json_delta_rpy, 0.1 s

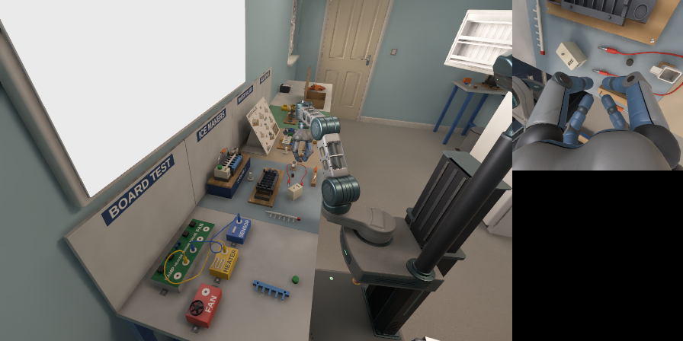R 349 -397 159, -2 37 -93, -64 -72 -27, 28, tips 0 -24 158, 24 0 157, 0 24 157, -24 0 158. Base. Camera 482 713 824, 8 -82 -57, -99 -11 2

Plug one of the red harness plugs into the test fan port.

{"arm": {"position": {"x": -5.7, "y": -1.9, "z": -19.7}, "rotation": {"roll": 4.4, "pitch": 0.4, "yaw": -0.6}}}
